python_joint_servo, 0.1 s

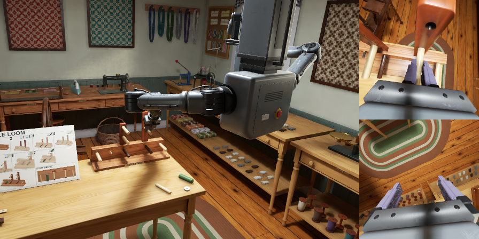R joints 7 123 -5 111 -70 32 -131, 382 -508 429, 14 6 -99, 91 -41 10, 94. L joints 81 38 -95 93 -51 -30 -57, 632 156 202, 56 -12 -82, -21 -98 0, 17. Torso joints 738. Base. Camera -722 1051 836, 72 -61 -33, -63 -78 6
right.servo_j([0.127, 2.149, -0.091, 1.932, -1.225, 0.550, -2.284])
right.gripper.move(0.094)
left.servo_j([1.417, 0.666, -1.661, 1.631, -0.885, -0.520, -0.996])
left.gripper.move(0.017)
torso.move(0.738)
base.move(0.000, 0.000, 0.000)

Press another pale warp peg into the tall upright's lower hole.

right.servo_j([0.121, 2.151, -0.086, 1.926, -1.223, 0.552, -2.285])
left.servo_j([1.418, 0.658, -1.659, 1.614, -0.856, -0.529, -1.012])
left.gripper.move(0.000)
